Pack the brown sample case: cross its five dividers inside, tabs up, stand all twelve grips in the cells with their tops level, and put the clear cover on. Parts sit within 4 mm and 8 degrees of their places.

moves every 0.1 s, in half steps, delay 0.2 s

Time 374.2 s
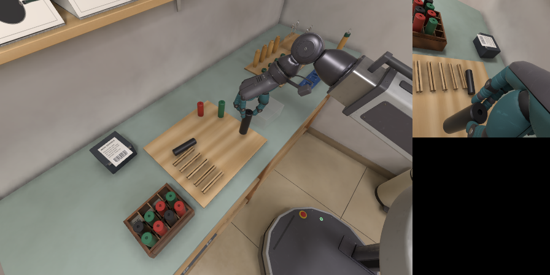C554 R529609353500600501400500496022t515527621i524564623m506565623r492528565l483531557e575565341

R409500433499502502500
R411500434
R411502434
R411502434
R409500433
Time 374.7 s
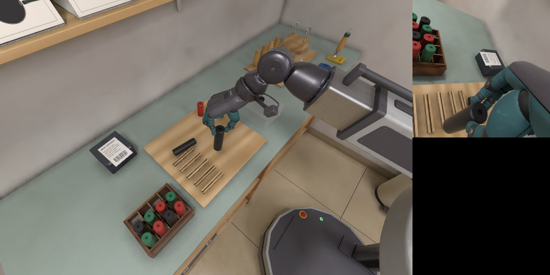C554 R503608334500600501400500497022t515527621i524564623m506565623r492528565l483531557e550564325

R411500434
R411502434500502500500
R411504434
R412506436
R426512445
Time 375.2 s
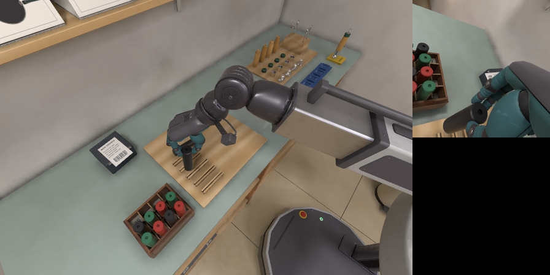C554 R480609316501600501400501498022t515527621i524564623m506565623r492528565l483531557e528563311

R448518461
R471516480
R489506494
hold
R501500504497500501500
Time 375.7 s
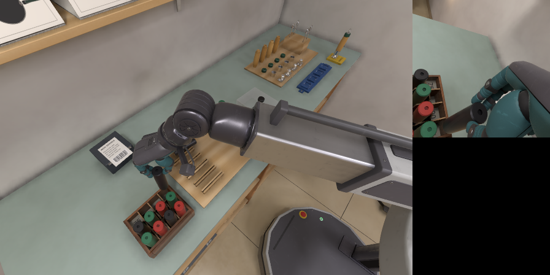C554 R465612305501600501400501498022t515527621i524564623m506565623r492528565l483531557e517566303

hold
hold
R495516503501500498500
R490532503
R493546502501500498500
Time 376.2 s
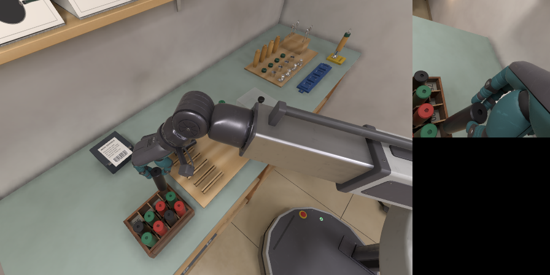C554 R465612305500600500400500498022t515527621i524564623m506565623r492528565l483531557e517566304

R499548502
R501544503
R501536504
R501534503
R501534503
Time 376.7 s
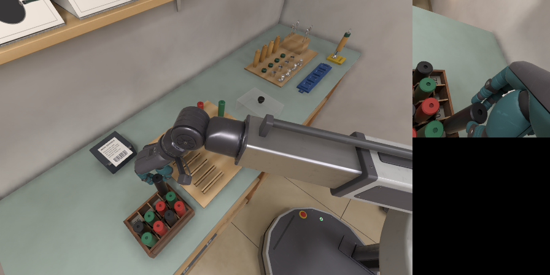C554 R464623305501600500400501498022t515527621i524564623m506565623r492528565l483531557e515575303

R499534502t503514496i498491498r500501498
R499536502
R499538502
R501538503
R501538503
